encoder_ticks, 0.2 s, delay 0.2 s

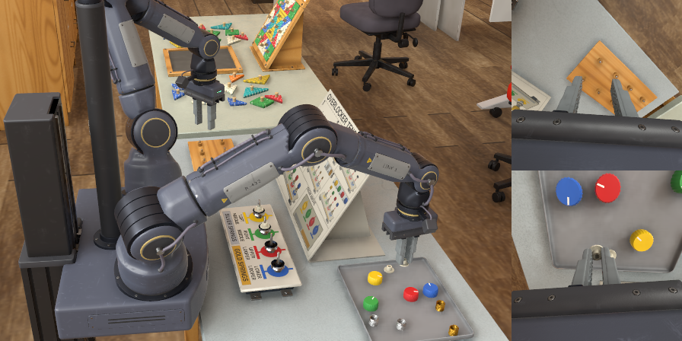R joints -16 67 -9 55 -12 63 -83, 624 -75 914, 0 0 -100, -98 -19 0, 12. L joints 12 -15 -30 127 -27 56 12, 201 420 1042, 0 0 -100, -66 76 0, 39. Torso joints 577. Base. Camera 118 -1280 1839, 12 87 -49, 99 -12 1
1863,2813,1943,2675,1909,2763,1109,12,2184,1873,1707,3488,1736,2686,2190,39,577,0,0,2048

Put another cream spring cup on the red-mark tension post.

1786,2631,1899,2986,1916,2649,1200,7,2184,1875,1707,3489,1736,2683,2190,39,578,0,0,2048
